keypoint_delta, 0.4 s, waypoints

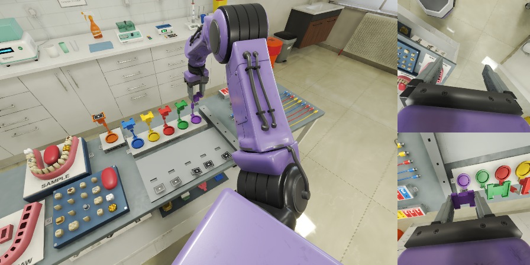R -11 466 645, -2 100 3, -86 0 -51, 48. L -533 307 -235, 0 100 0, -61 0 -80, 94. Base. Head -53 48. Camera 650, 0 75 66, 100 0 0

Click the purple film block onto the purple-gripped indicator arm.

R498513502491501491514501504 L500500500 B500500500
